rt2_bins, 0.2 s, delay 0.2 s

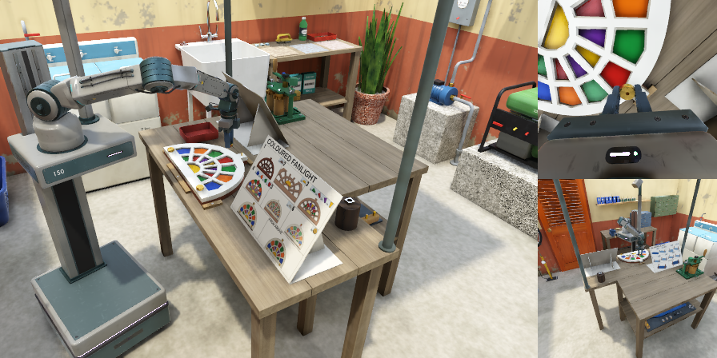R 290 570 100, 1 -1 -100, -50 87 -1, 25. Base. Camera 1472 -388 870, -59 61 -53, 70 71 3

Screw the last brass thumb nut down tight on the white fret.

0 131 136 118 126 128 134 217 128 128 128
